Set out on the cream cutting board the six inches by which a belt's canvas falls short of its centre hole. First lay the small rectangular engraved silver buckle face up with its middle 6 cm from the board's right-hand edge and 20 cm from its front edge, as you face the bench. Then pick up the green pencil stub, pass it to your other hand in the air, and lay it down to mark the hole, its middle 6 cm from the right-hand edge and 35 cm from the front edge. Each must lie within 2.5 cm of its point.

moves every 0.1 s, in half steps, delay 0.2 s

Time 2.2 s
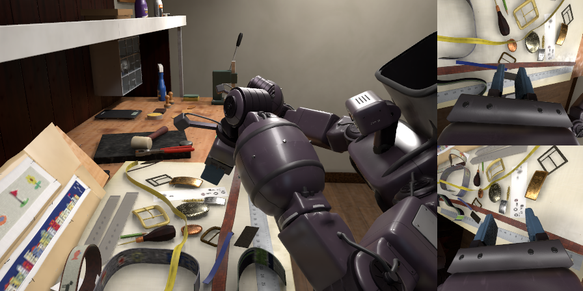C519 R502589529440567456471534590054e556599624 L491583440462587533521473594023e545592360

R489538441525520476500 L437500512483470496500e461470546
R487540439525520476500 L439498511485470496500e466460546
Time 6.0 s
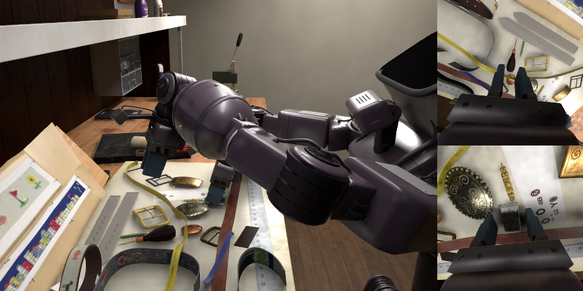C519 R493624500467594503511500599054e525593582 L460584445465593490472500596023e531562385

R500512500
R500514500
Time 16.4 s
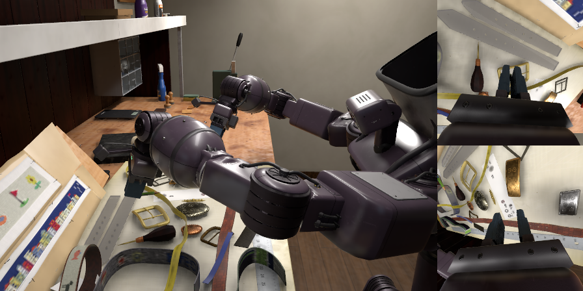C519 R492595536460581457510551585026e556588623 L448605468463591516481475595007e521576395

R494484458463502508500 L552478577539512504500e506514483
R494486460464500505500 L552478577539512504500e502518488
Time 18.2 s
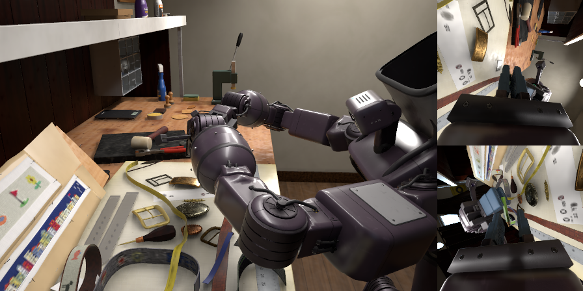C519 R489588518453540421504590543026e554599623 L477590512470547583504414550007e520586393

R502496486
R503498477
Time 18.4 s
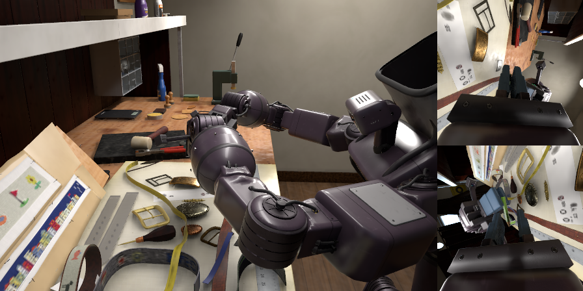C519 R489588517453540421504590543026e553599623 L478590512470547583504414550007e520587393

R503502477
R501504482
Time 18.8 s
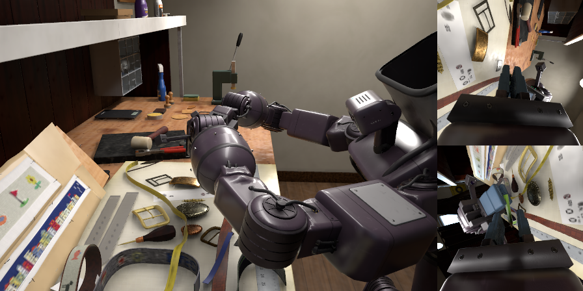C519 R489588513453540421504590544026e551600620 L477590512470547583504414550007e520587393

R500502498
hold
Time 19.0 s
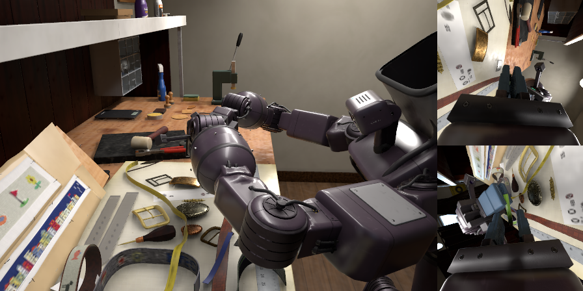C519 R489588512453540421504590544026e550600620 L477590512470547583504414550007e520587393

hold
hold
R498500500500500500474
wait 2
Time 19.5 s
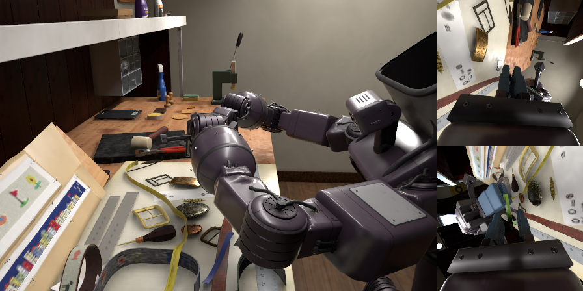C519 R489588512453540421504590544026e550600620 L477590512470547583504414550007e520587393

hold
hold
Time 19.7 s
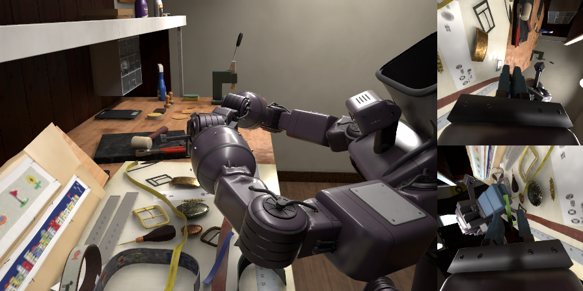C519 R489588512453540421504590544026e550600620 L477590512470547583504414550007e520587393

hold
hold
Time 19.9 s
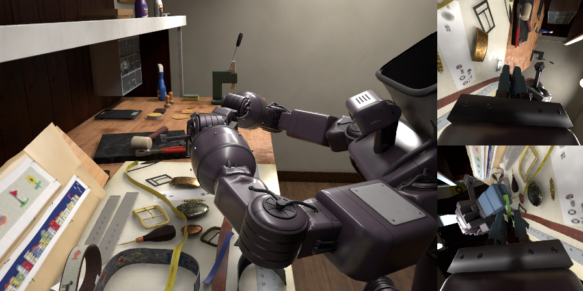C519 R489588512453540421504590544008e550600620 L477590512470547583504414550007e520587393

hold
hold
hold
L500500500500500500521
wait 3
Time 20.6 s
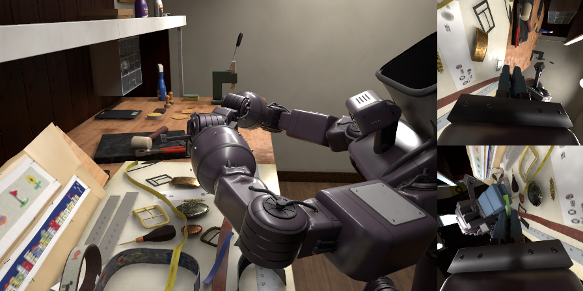C519 R489588512453540421504590544007e550600620 L477590512470547583504414550007e520587393

hold
hold
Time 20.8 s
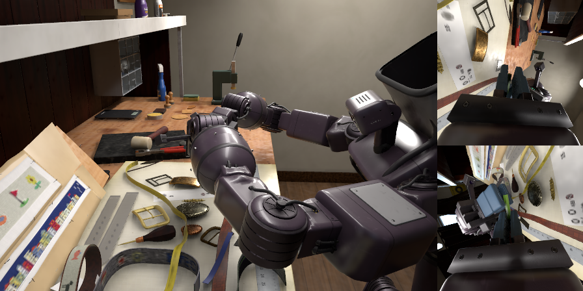C519 R489588512453540421504590544007e550600620 L477590512470547583504414550019e520587393

R499504504504500499500 L499496492
R492508513510500498500 L497488478
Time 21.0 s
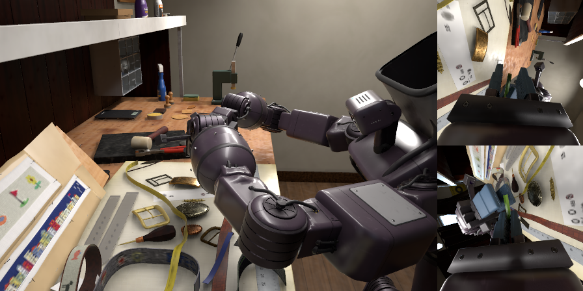C519 R489588512453540421504590544007e550600620 L477590512470547583504414550028e520587393

R484514527518500497500 L499480456494500501500
R477522538526498496500 L507478436486502502500
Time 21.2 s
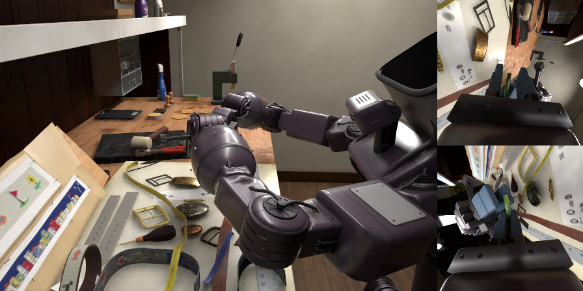C519 R488589513453542422504589546007e550599620 L477589510470547583504414550028e520586392

R473528549534498495500 L514482431474504504500
R468532555540498494500 L519494436466504503500
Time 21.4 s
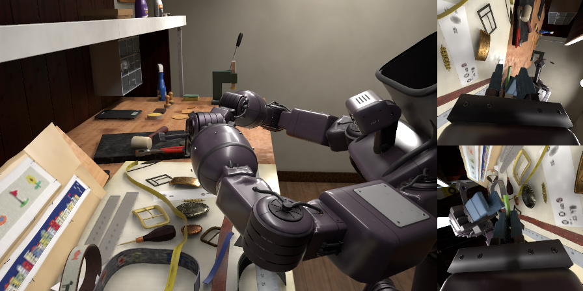C519 R486591517454549426505585553007e551598620 L478587504470550581504416554028e523585388

R465534562541498492500 L522504446460504502500
R465534562541498492500 L524508448458504502500
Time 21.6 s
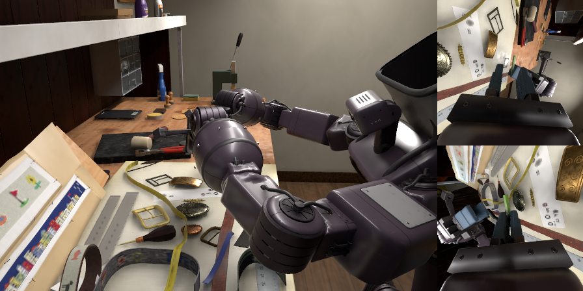C519 R483594522456559433506577564007e550596620 L479586497470558576506422563028e525581385

R465534562542498494500 L524506446458504504500
R467532562542498496500 L524504444458504504500
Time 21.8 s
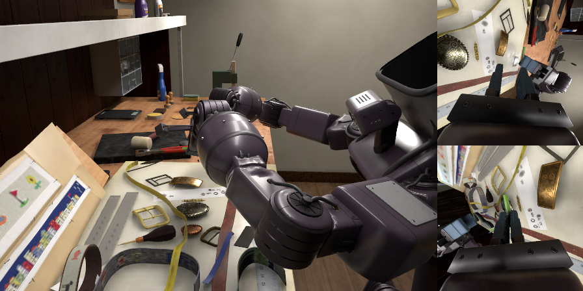C519 R480597527458567439507569572007e550595620 L481587493471566569507430571028e526580384

R467532562540498494500 L524504446458504504500e517462491
R465532562540500494500 L524504446458504502500
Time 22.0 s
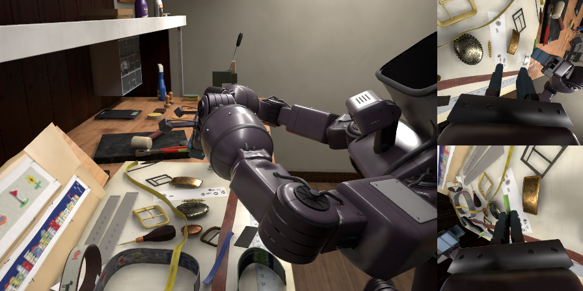C519 R476601535460578452508555583007e549593618 L484587486470577557510443582028e528575382

R465530562542500494500 L522504446458504502500
R467530562542498494500 L522504444458504502500
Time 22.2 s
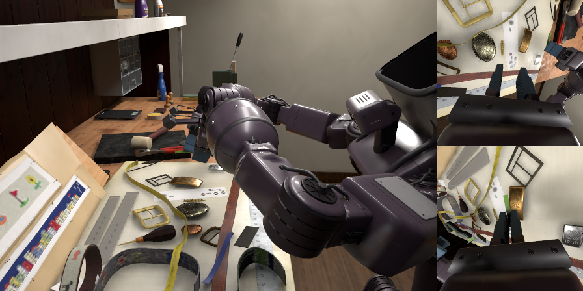C519 R473604541462585463509543590007e548591617 L487588481470584545512456589028e530571381

R468528557538498494500 L520504446458504504500
R470526555536498495500e488484486 L521502452462504504500
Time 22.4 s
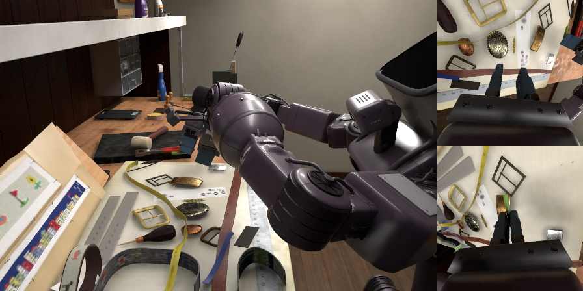C519 R469607548464590475509530595007e546590615 L489588475470589533513469594028e531569381

R473526549532498497500 L518500459468502503500
R475532546530500497500 L515502463474502502500
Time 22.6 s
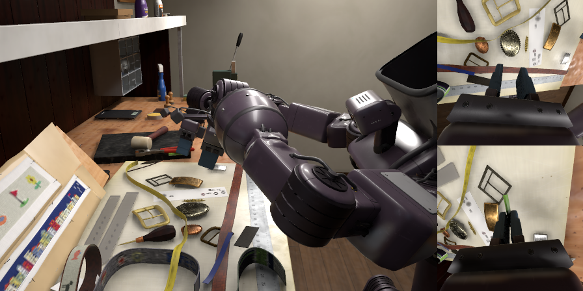C519 R467609552466593484509521597007e546590615 L490588471469592524515480597028e532568380

R480540539522500497500 L512500472478502501500
R484546531514500498500 L507502481484502500500
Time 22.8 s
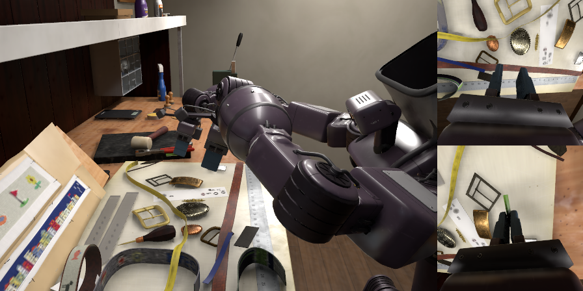C519 R464613558467594496509507599007e544588613 L493588466468594513516492598028e533566380

R491548520508500499500 L504500489490500502500
R494544513 L503500493496500501500
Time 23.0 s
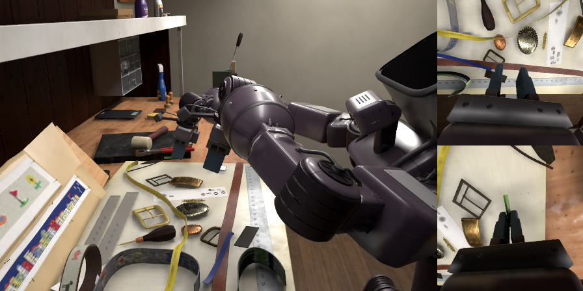C519 R462617561469595501509502600007e544590613 L493588464468595507517498599028e533565380

R495534509
R497526507
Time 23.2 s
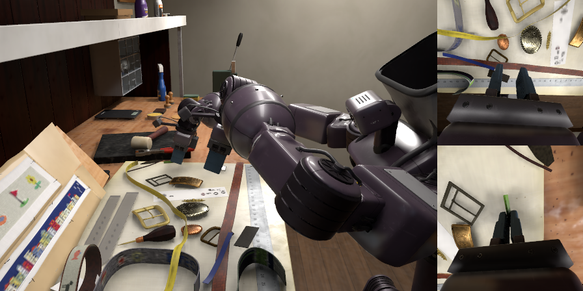C519 R461622563469595503509500600007e544591613 L494588463468594506517500599028e533565380

R499516504
hold
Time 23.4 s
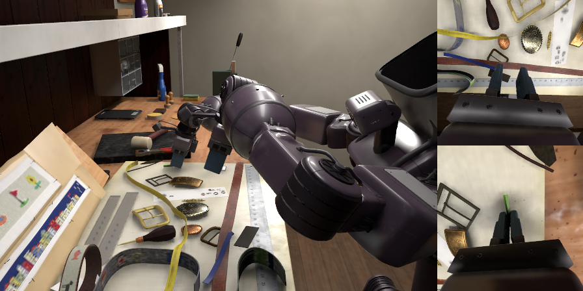C519 R461624564469595503509500600007e544592613 L494588463468595506517500599028e533565380

hold
R500504500
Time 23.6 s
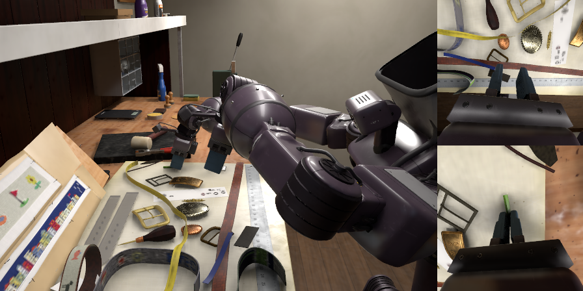C519 R461625564468595503509500600007e544593613 L494588463468595506517500599028e533565380

hold
R500500500
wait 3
R500500500500500500521
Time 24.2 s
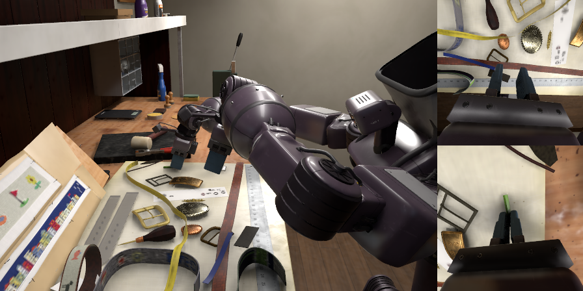C519 R461625564469595503509500600007e544593613 L494588463468595506517500599028e533565380

hold
hold
hold
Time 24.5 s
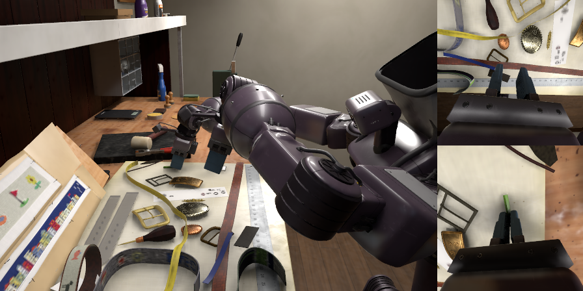C519 R461625564469595503509500600009e544593613 L494588463468595506517500599028e533565380

hold
hold
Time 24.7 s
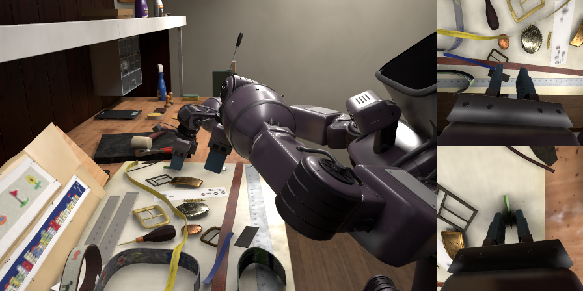C519 R461625564469595503509500600028e544593613 L494588463468595506517500599028e533565380

hold
R500488500
R500472500
R509444505
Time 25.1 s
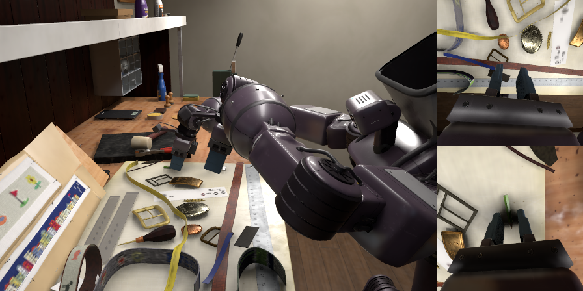C519 R461625564469595503509500600028e544593613 L494588463468595506517500599028e533565380

R522422511
R542412522
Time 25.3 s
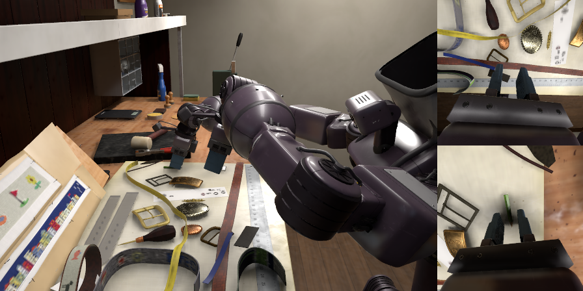C519 R461622564469595503509500600028e544591613 L494588463468595506517500599028e533565380

R559416527
R566428533
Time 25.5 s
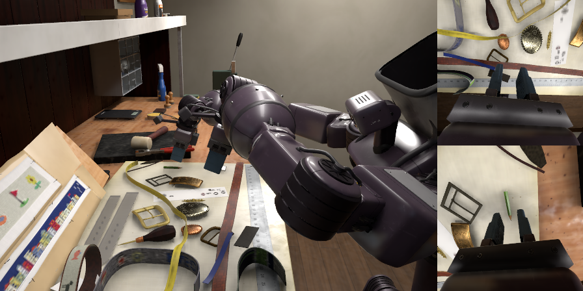C519 R464613565468595503509500600028e547587615 L494588463468595506517500599028e533565380

R559438529
R546454521
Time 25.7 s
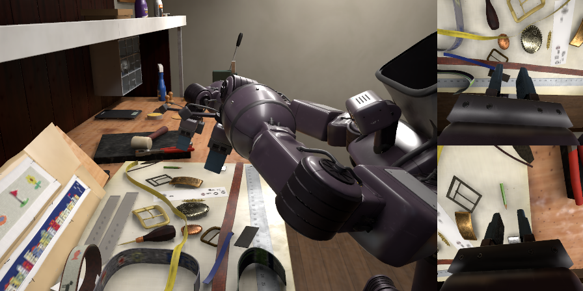C519 R470605568468595503509500600028e551584619 L494588463468595506517500599028e533565380

R530468514
R517484507
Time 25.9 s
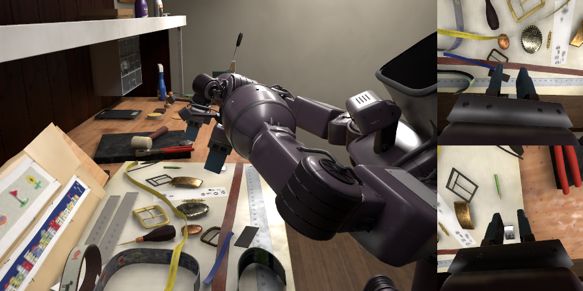C519 R475600570468595503509500600028e553582621 L494588463468595506517500599028e533565380

hold
hold
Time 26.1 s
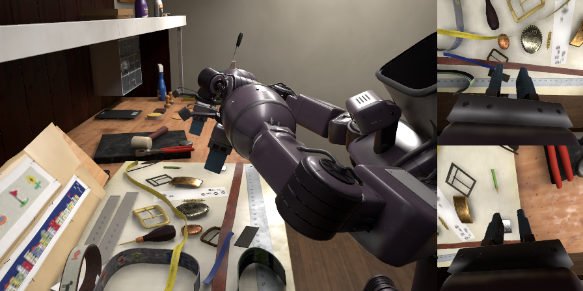C519 R478597572468595503509500600028e556581623 L494588463468595506517500599028e533565380

R500498500
hold
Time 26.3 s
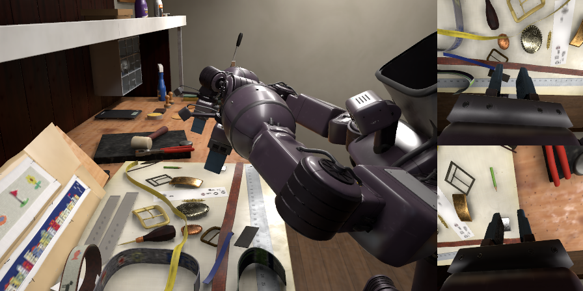C519 R479596572469595503509500600028e556581623 L494588463468595506517500599028e533565380

hold
hold
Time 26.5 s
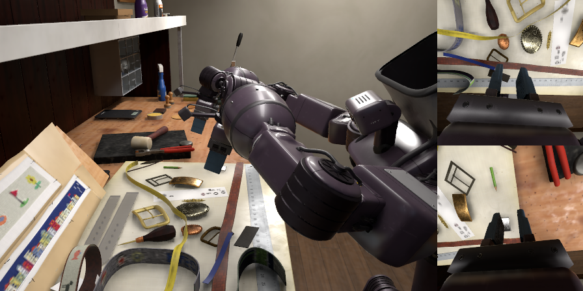C519 R479596572469595503509500600028e556581623 L494588463468595506517500599028e533565380

hold
hold
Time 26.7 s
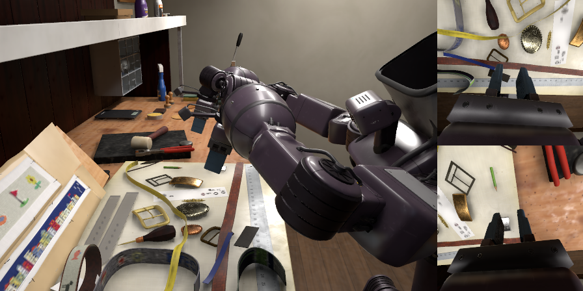C519 R479596572469595503509500600028e556580623 L494588463468595506517500599028e533565380

hold
hold
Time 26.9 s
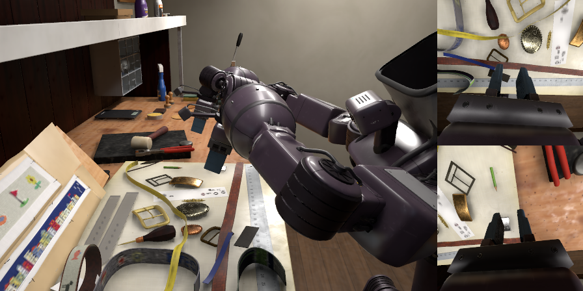C519 R479596572469595503509500600028e556580623 L494588463468595506517500599028e533565380

hold
hold
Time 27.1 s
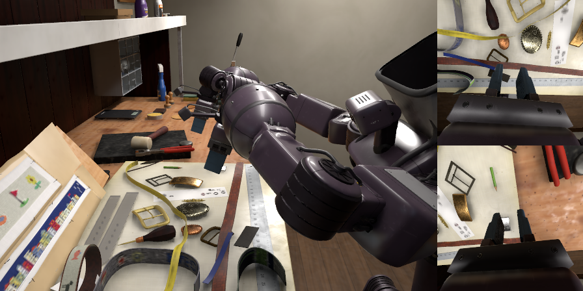C519 R479596572469595503509500600028e556580623 L494588463468595506517500599028e533565380

hold
hold
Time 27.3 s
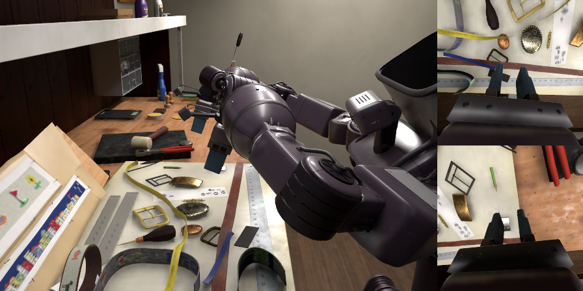C519 R479596572469595503509500600028e556580623 L494588463468595506517500599028e533565380

done
